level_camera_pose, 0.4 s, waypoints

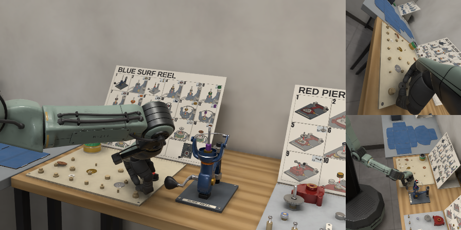R -61 435 910, 18 97 17, -49 -6 87, 7, tips 22 37 129, 24 74 131, 8 52 89, -13 48 79. Base. Camera 440, 1 25 97, 100 -5 0
R485609477518597517451494587007t500500500i500500500m500500500r500500500 B500500500

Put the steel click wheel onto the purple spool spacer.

R485608477518597517451494587000t500504498i501497498m500500493r500500494
